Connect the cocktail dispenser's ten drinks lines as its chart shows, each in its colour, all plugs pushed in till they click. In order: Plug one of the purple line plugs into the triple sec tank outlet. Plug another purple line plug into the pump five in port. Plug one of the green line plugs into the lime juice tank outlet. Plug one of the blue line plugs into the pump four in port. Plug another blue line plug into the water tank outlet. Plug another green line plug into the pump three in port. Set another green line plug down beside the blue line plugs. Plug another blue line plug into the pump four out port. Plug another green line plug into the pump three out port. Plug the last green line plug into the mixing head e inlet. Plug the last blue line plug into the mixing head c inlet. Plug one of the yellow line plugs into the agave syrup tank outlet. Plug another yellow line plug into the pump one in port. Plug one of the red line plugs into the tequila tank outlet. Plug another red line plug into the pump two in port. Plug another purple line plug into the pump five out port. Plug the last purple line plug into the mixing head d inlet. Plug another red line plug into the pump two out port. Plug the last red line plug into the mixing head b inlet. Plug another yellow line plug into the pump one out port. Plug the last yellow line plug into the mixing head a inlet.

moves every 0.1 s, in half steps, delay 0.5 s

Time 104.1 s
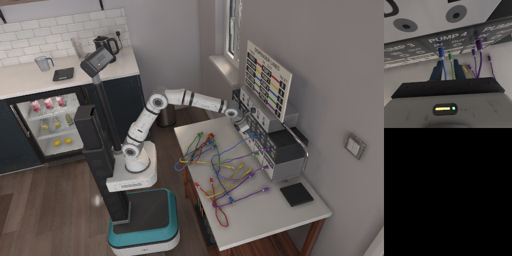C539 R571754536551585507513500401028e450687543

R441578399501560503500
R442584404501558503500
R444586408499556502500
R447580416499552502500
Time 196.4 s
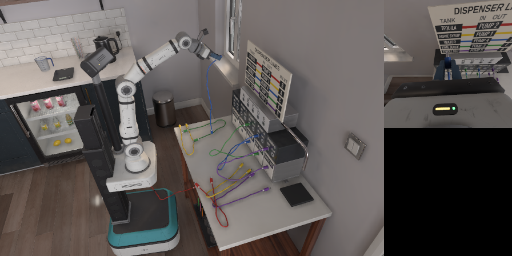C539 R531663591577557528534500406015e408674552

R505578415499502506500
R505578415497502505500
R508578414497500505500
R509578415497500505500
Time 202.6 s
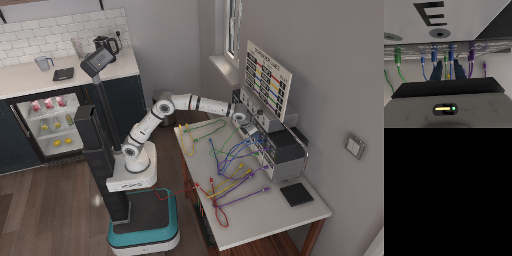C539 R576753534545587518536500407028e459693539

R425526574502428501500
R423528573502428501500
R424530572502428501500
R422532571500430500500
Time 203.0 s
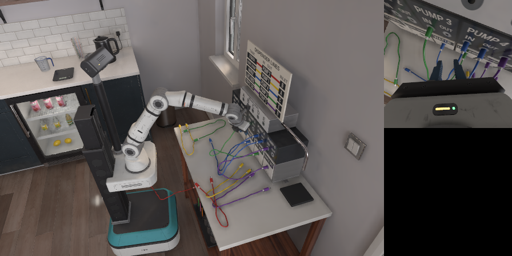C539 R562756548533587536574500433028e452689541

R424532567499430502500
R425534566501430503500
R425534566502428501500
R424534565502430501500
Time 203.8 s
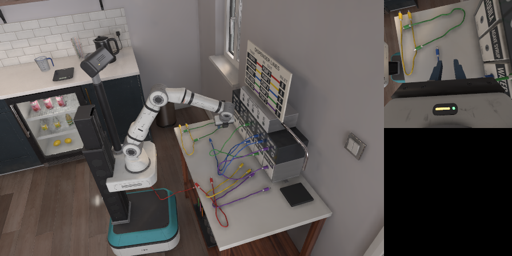C539 R532767577488587547597500525028e450687550

R428532560502430501500
R428532560502430501500
R431532560500430500500
R431534560500430500500
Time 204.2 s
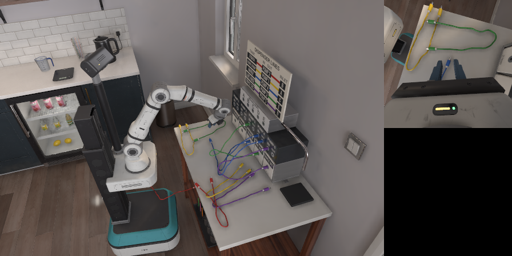C539 R517774590467587536574500568028e451688557

R434532559500432500500
R438532556499434502500
R446528550499440502500
R455522541502452501500
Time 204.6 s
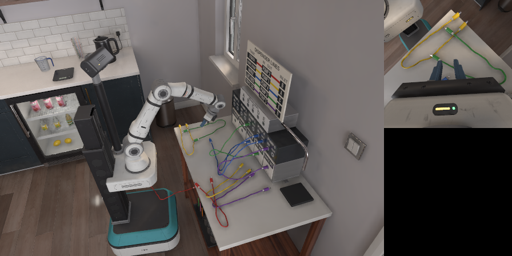C539 R503781602453587517533500594028e451689567

R470516529502468501500
R483506513500484500500
R495502504500494500500
hold
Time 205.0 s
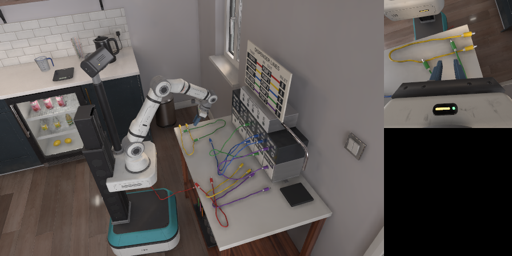C539 R489788614451587493486500599028e448691578

R500500500
hold
hold
hold
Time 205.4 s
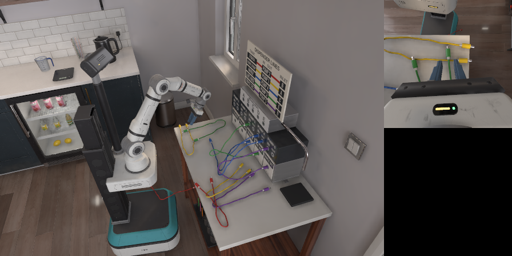C539 R483791621454586480461500592028e446692585

R485522494503502495500
R470544488503502490500
R463556484502502492500
R470552488
R480544491
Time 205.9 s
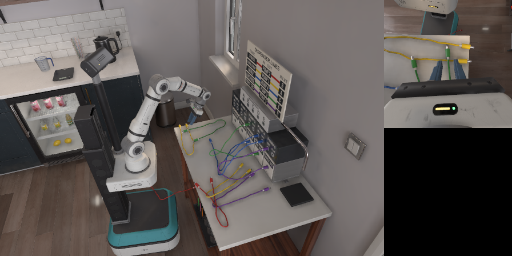C539 R483791621454587480461500592028e446692585

R483534493
R491520495
hold
hold
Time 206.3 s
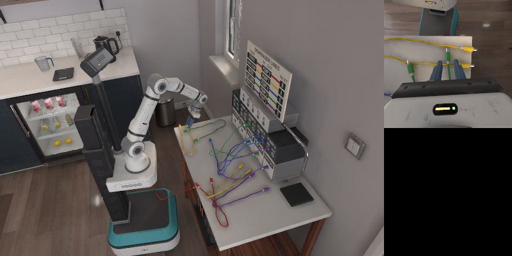C539 R478798619458589482462500592028e444691584

R500498500
hold
hold
R500500500500500500472
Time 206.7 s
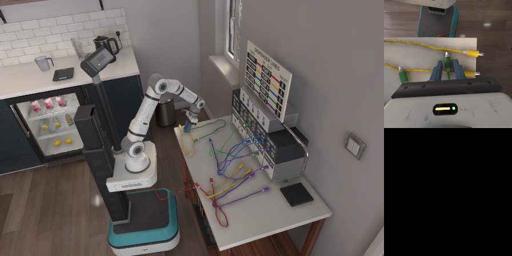C539 R475806617457589482462500592028e444692585

hold
hold
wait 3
R502494501
R513470505500502500500
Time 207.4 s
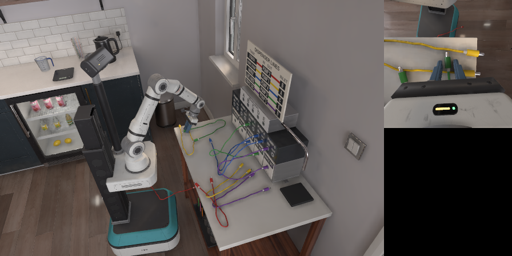C539 R475806617458589482462500592023e444692585

R528440511500508500500
R539416513501524503500
R542406511499542506500
R543406506498558508500
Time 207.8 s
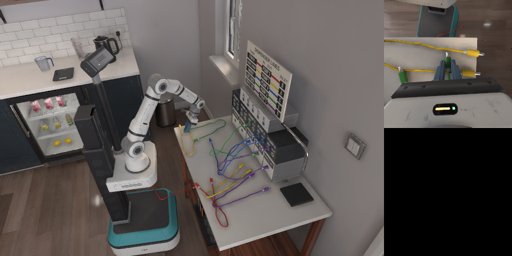C539 R475806617458589482462500592015e444692585

R541414505499566509500
R538418506501570510500
R540418507501570510500
R540418507501570510500
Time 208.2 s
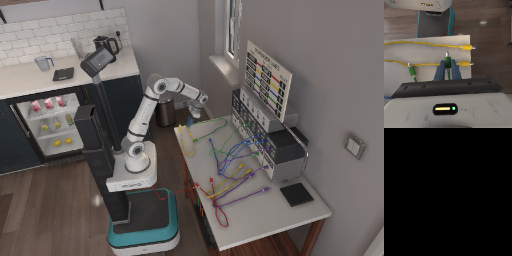C539 R480793619455588487472500596015e444690583

R543418506504568509500
R544416504507568508500
R545416505507570508500
R545410505507570508500
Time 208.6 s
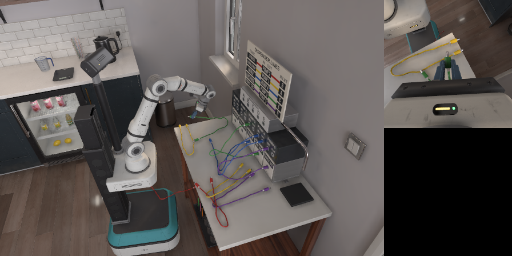C539 R489776620449585509517499599015e444688575

R545406505508568507500
R544400504510568506500
R544394504513568505500
R541390501514566504500
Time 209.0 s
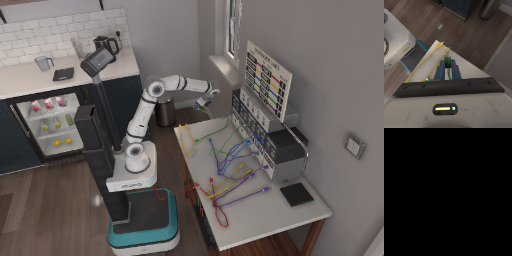C539 R497759621454582535561499579014e442685568

R539386500514564504500
R536384498515560502500
R533382498516554500500
R529382498517550498500
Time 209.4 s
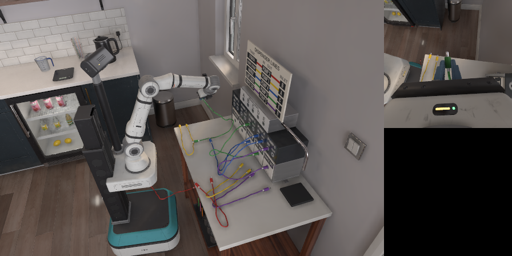C539 R506740622473577558591500542014e436681561

R528382495515550497500
R528382495515548497500
R528382495516548496500
R532382497516548493500
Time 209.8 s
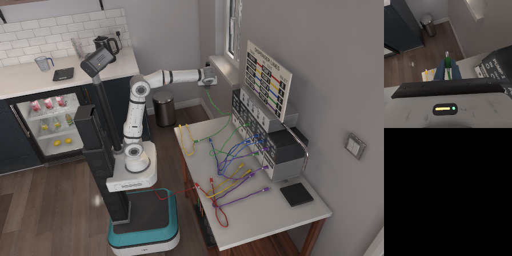C539 R514717622500570572600500501015e426677557

R532380497514548492500
R537380500514548492500
R542382503515548490500
R543382502514548487500
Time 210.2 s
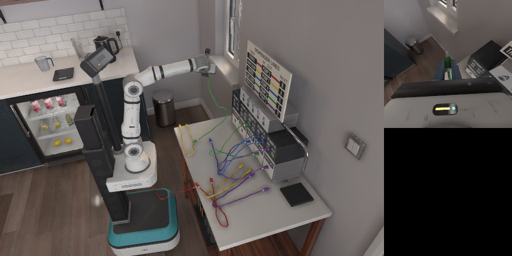C539 R520693621526562574595500467015e417675554

R542382499513548485500
R538386494515546481500
R534398489516542477500
R529438486516528477500
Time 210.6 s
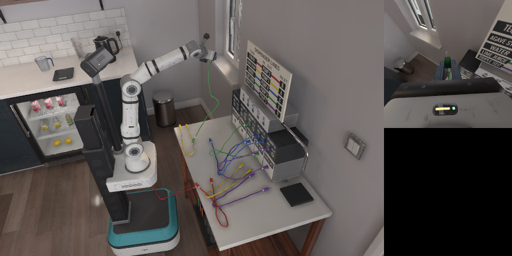C539 R527670621552553567579500438015e414674554

R523486483512514479500
R518546476502508497500
R511584469491508516500
R508602466485510530500
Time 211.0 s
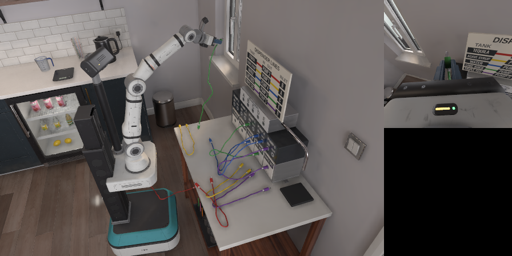C539 R535647620576540551555500417015e419676558

R505600459482510536500
R497594452485508535500
R492590445488508530500
R487586435490506522500
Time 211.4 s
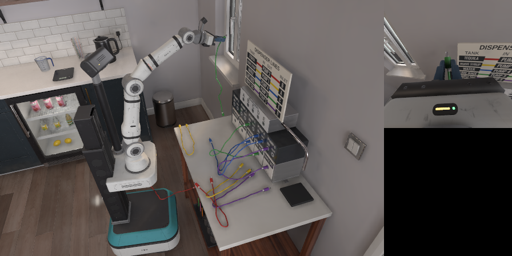C539 R539647616585531543545500411015e416675557

R480584426492506518500
R478584423494504515500
R476584422496504511500
R477582420496504507500
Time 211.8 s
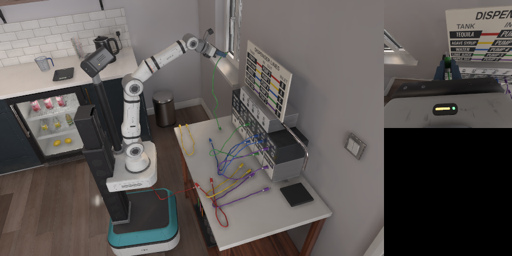C539 R540667608577553534540500408015e416675556

R477582420496504507500
R480582419496504507500
R483584421498504508500
R488588421498504508500
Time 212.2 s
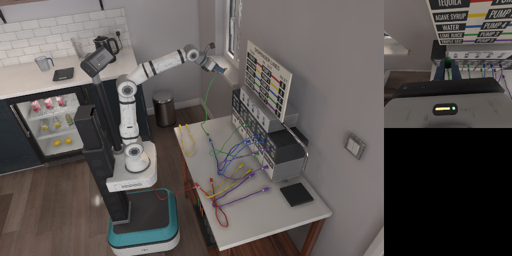C539 R536684593572563529537500407015e409674552

R493592424497504510500
R509596432496504511500
R524598442495506513500
R542598455494506515500
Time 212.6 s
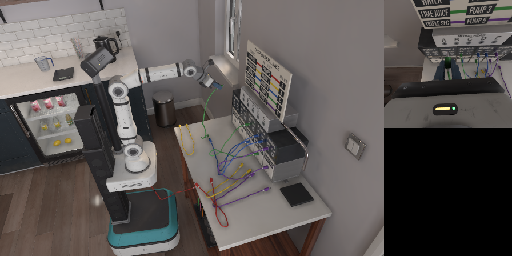C539 R531700577570567526535500406015e400673549

R554596466493506517500
R567592476493504517500
R573590482494504515500
R576586488496504514500
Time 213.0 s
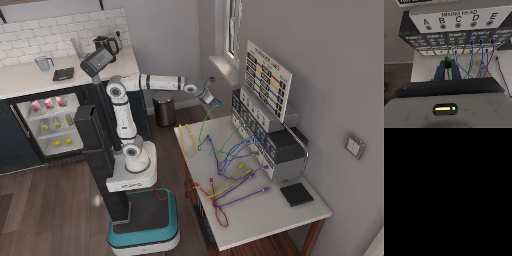C539 R531719563566572523532501405015e399673549

R577582494497504512500
R581580500497502510500
R579572506496500507500
R572554511498500503500
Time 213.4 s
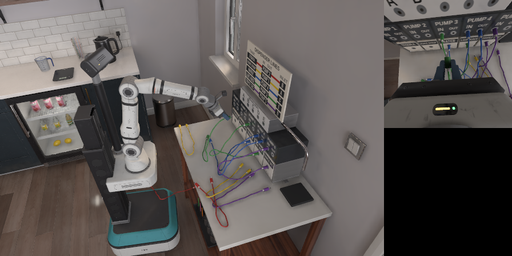C539 R543738556558580518529500404015e414674549

R559536513
R534518508500500500500
R514506504
R502500501
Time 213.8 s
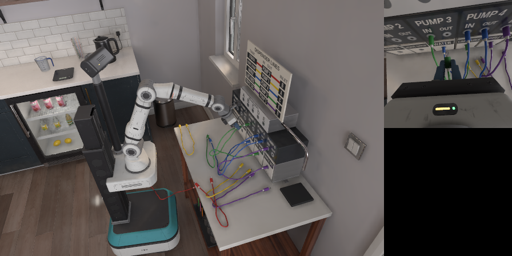C539 R558755555551585515527500404015e436680549

hold
hold
hold
R500498500
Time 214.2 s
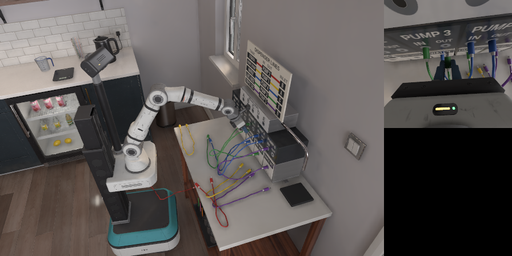C539 R569762557550586514527500404015e449687549

hold
R503498502
R510494506
R514494508
R515498506
R514504504
R514506504
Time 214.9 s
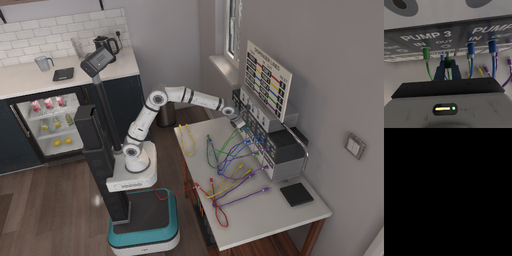C539 R569762557550586514527500404015e450687549

R516504505
R519498507
R526500508
R526500508
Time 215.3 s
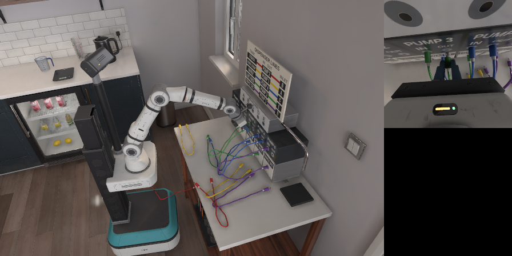C539 R571761558550586514527500404015e452688550

R526500508
hold
R511498504
R502498501
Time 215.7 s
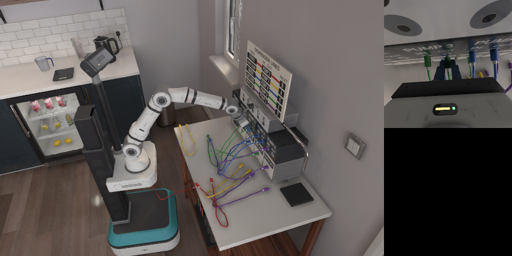C539 R574761559549586514527500404015e455690550

R498498499
hold
R498498499
hold
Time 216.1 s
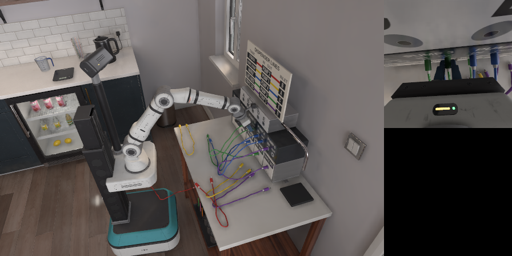C539 R576761560548587514527500404015e457692551

hold
hold
R498498499501500498514
hold
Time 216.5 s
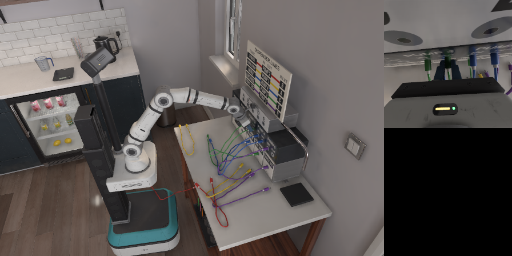C539 R576762560549586514527500404015e456691550

hold
hold
hold
hold
R492486498
